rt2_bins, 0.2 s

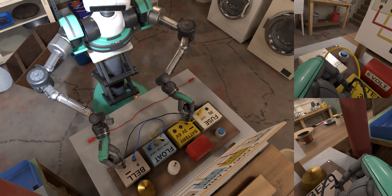R 758 -272 84, 65 45 -61, 58 -81 2, 1, tips 16 36 124, 16 58 125, 6 45 63, -10 43 56, -22 42 51. L 719 98 84, 70 -31 -64, -41 -91 0, 1, tips 15 -35 124, 18 -57 126, 7 -45 63, -10 -43 56, -22 -42 51. Base. Camera 1037 -317 982, -48 28 -83, 50 87 1

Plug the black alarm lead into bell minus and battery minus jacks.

0 128 128 128 128 128 128 255 128 131 126 129 126 126 128 128 128 128 128 128 128 128 128 128 128 127 128 128 128 255 128 128 128 128 128 128 128 128 128 128 128 128 128 128 128 128 128 128
